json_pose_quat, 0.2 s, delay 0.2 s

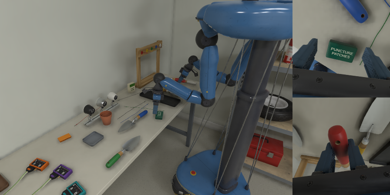R 519 5 106, 43 16 -89, -67 72 -19, 29. L 281 402 76, 8 7 -99, 84 -55 2, 94. Base. Camera -664 994 779, 76 -42 -49, -49 -87 -1
{"right": {"position": [0.519, 0.005, 0.106], "rotation": [0.236, -0.374, 0.897, -0.009], "gripper": 0.029}, "left": {"position": [0.281, 0.402, 0.076], "rotation": [0.013, -0.878, -0.476, -0.050], "gripper": 0.094}, "base": [0.000, 0.000, 0.000]}

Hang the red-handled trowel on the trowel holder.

{"right": {"position": [0.547, 0.065, 0.177], "rotation": [0.297, -0.617, 0.723, -0.097], "gripper": 0.000}, "left": {"position": [0.281, 0.402, 0.077]}}
